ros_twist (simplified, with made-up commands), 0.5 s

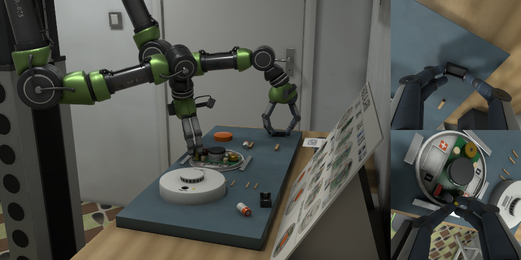R 427 -20 63, 28 -23 -93, 50 -79 34, 0, tips 0 -8 145, 12 10 146, -12 3 145. L 613 271 47, -3 -17 -98, 93 35 -9, 34, tips 0 26 145, 12 -28 147, -12 -23 146. Base. Camera 798 -1022 431, -33 90 -28, 94 33 -3

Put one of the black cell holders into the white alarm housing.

right_twist: {linear: {x: 0.006, y: -0.009, z: -0.002}, angular: {x: 0.38, y: 0.19, z: 0.00}}
right_gripper: {position: 0.000}
right_thumb: {thumb_x: 0.000, thumb_y: 0.000, thumb_z: 0.000}
right_index: {index_x: 0.000, index_y: 0.000, index_z: 0.000}
right_middle: {middle_x: 0.000, middle_y: 0.000, middle_z: 0.000}
left_twist: {linear: {x: 0.000, y: 0.000, z: 0.000}, angular: {x: 0.00, y: 0.00, z: 0.00}}
left_gripper: {position: 0.018}
left_thumb: {thumb_x: 0.000, thumb_y: 0.000, thumb_z: 0.000}
left_index: {index_x: 0.000, index_y: 0.000, index_z: 0.000}
left_middle: {middle_x: 0.000, middle_y: 0.000, middle_z: 0.000}
cmd_vel: {linear: {x: 0.000, y: 0.000}, angular: {z: 0.000}}
